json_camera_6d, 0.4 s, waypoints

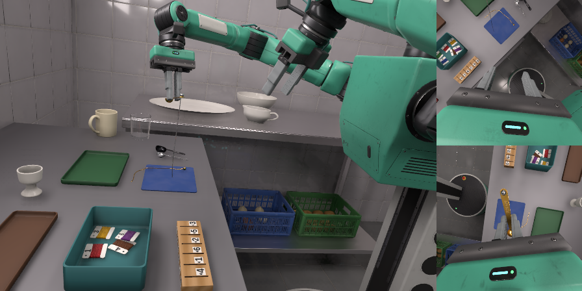R -118 -131 761, 3 100 -4, -88 1 -48, 10. L 129 -123 622, -42 70 57, 71 -13 69, 60. Camera 376, 13 -94 -31
{"right": {"position": [-0.118, -0.131, 0.761], "rotation": [0.480, -0.050, -0.876, -0.876, 0.010, -0.481], "gripper": 0.010}, "left": {"position": [0.129, -0.123, 0.622], "rotation": [-0.562, -0.698, 0.443, 0.711, -0.134, 0.690], "gripper": 0.060}}

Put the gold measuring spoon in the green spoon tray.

{"right": {"position": [-0.227, -0.158, 0.764], "rotation": [0.137, 0.101, -0.985, -0.960, -0.230, -0.157], "gripper": 0.008}, "left": {"position": [0.129, -0.123, 0.622], "rotation": [-0.563, -0.696, 0.446, 0.712, -0.135, 0.689], "gripper": 0.060}}
